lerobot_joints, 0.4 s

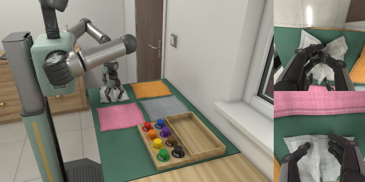R joints 102 -13 -112 100 -64 8 23, 350 127 19, -2 0 -100, -100 0 2, 49, tips 0 -34 145, 23 33 146, 0 33 147, -23 32 147. L joints 113 66 -125 140 -74 -5 -20, 345 296 51, 1 0 -100, 100 -1 1, 0, tips 0 5 142, 23 1 143, 0 -13 148, -23 1 144. Torso joints 677. Base. Camera 173 -1131 721, 23 86 -46, 96 -27 -2
{"right_j1.pos": 101.7, "right_j2.pos": -12.9, "right_j3.pos": -111.5, "right_j4.pos": 100.4, "right_j5.pos": -63.9, "right_j6.pos": 7.9, "right_j7.pos": 22.6, "right_grip.pos": 39, "right_thumb_x.pos": 0.0, "right_thumb_y.pos": -34.4, "right_thumb_z.pos": 144.7, "right_index_x.pos": 23.0, "right_index_y.pos": 32.9, "right_index_z.pos": 146.3, "right_middle_x.pos": 0.0, "right_middle_y.pos": 32.5, "right_middle_z.pos": 146.5, "right_ring_x.pos": -23.0, "right_ring_y.pos": 32.5, "right_ring_z.pos": 146.6, "left_j1.pos": 113.5, "left_j2.pos": 65.7, "left_j3.pos": -124.9, "left_j4.pos": 139.9, "left_j5.pos": -74.0, "left_j6.pos": -4.8, "left_j7.pos": -19.7, "left_grip.pos": 0, "left_thumb_x.pos": 0.0, "left_thumb_y.pos": 4.5, "left_thumb_z.pos": 142.3, "left_index_x.pos": 23.0, "left_index_y.pos": 1.2, "left_index_z.pos": 143.2, "left_middle_x.pos": 0.0, "left_middle_y.pos": -12.7, "left_middle_z.pos": 148.4, "left_ring_x.pos": -23.0, "left_ring_y.pos": 1.0, "left_ring_z.pos": 143.5, "t1.pos": 677.1, "forward.pos": 0.0, "left.pos": 0.0, "turn_left.pos": 0.0}

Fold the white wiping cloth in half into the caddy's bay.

{"right_j1.pos": 101.0, "right_j2.pos": -13.1, "right_j3.pos": -112.2, "right_j4.pos": 99.8, "right_j5.pos": -63.5, "right_j6.pos": 7.5, "right_j7.pos": 22.3, "right_grip.pos": 40, "right_thumb_x.pos": 0.0, "right_thumb_y.pos": -34.9, "right_thumb_z.pos": 144.8, "right_index_x.pos": 23.0, "right_index_y.pos": 32.8, "right_index_z.pos": 146.2, "right_middle_x.pos": 0.0, "right_middle_y.pos": 33.0, "right_middle_z.pos": 146.5, "right_ring_x.pos": -23.0, "right_ring_y.pos": 32.9, "right_ring_z.pos": 146.6, "left_j1.pos": 113.5, "left_j2.pos": 65.7, "left_j3.pos": -124.9, "left_j4.pos": 139.7, "left_j5.pos": -74.0, "left_j6.pos": -4.7, "left_j7.pos": -19.9, "left_grip.pos": 0, "left_thumb_x.pos": 0.0, "left_thumb_y.pos": -4.6, "left_thumb_z.pos": 137.7, "left_index_x.pos": 23.0, "left_index_y.pos": 0.7, "left_index_z.pos": 142.9, "left_middle_x.pos": 0.0, "left_middle_y.pos": 2.0, "left_middle_z.pos": 142.6, "left_ring_x.pos": -23.0, "left_ring_y.pos": 2.0, "left_ring_z.pos": 143.0, "t1.pos": 676.8, "forward.pos": -0.1, "left.pos": -0.1, "turn_left.pos": 0.0}
